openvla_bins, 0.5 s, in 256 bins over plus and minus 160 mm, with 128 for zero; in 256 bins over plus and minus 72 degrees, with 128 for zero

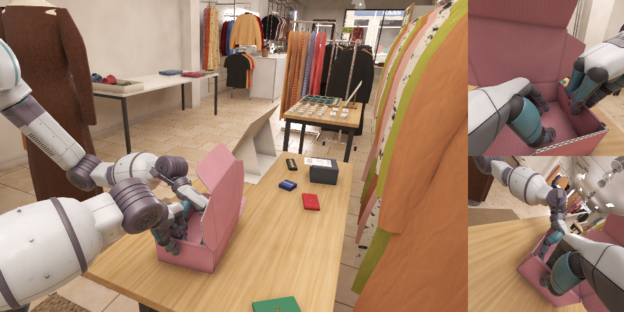R -150 234 766, 18 87 45, 16 -48 86, 0, tips 22 46 152, 24 70 153, 9 55 79. L -114 245 843, -7 96 -26, -96 1 29, 40, tips 23 -28 153, 29 -89 155, 5 -88 154. Base. Camera 581, 4 -92 -38

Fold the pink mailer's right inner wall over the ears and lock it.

127 149 137 128 128 128 0 127 122 131 127 134 131 128 128 128 128 126 127 128 128 128 96 127 129 128 128 128 128 128 129 128 128 128 128
